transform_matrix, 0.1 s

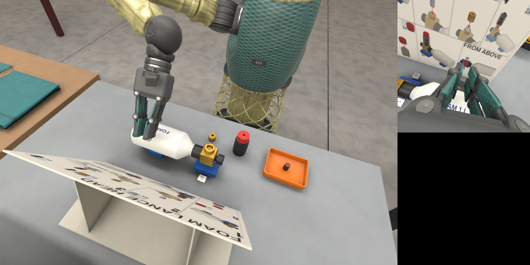R 823 -212 157, 66 3 -75, 4 -100 0, 15. Camera 1109 20 563, -62 -20 -76, -34 94 4
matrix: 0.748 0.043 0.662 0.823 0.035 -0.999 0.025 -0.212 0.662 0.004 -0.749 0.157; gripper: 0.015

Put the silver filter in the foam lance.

matrix: 0.751 0.104 0.653 0.809 0.079 -0.995 0.068 -0.161 0.656 0.000 -0.755 0.167; gripper: 0.001
